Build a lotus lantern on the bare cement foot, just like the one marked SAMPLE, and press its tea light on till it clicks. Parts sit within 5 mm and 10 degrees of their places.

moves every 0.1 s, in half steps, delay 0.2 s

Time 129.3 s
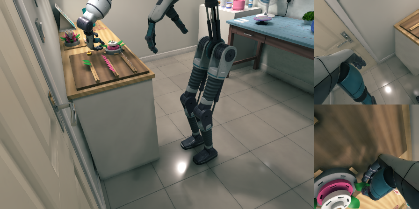C534 R380631665546545577433575496014t522541653i534575655m509575654e439521689 L507564456527596512587471540119t522514652i530370654m506370654e622509415

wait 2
R498496495496496505500
R495486488491492509500
R492468480485486517500
R491452473480484522500
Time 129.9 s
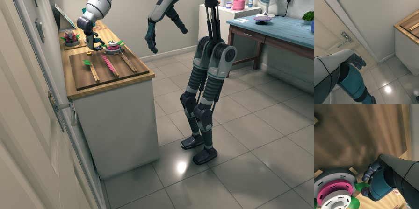C534 R379631664544547577432573494015t522540653i534576655m509576654e440520691 L506564455527596512587471540119t522514652i530370654m506370654e622509415

R491428469482484518500
R491414460488486510500e520466528
R491420433496486500500e492470489
R489438403500486491500e465478454
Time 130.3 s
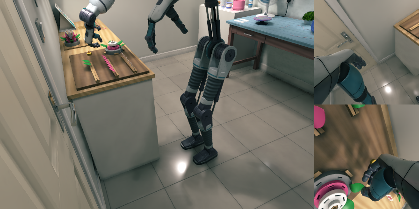C534 R376619658528561574425562478015t522540653i534576655m509576654e446514700 L507564456527596512587471540119t522514652i530370654m506370654e622509416

R488466378504484487500e443490421
R486486366505482485500e436498399
R486496360505480485500e436502386
R488498361505480485500e441504380
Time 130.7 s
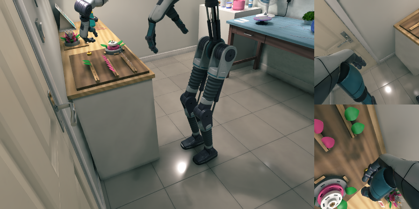C534 R374609638523559577432566469015t522540653i534576655m509576654e436511686 L507564456527596512587470540119t522514652i530370654m506370654e622509415

R490504361507480486500e446510373
R488500361506480487500e454510371
R488502361506480487500e462512368
R488506365506480487500e470516365
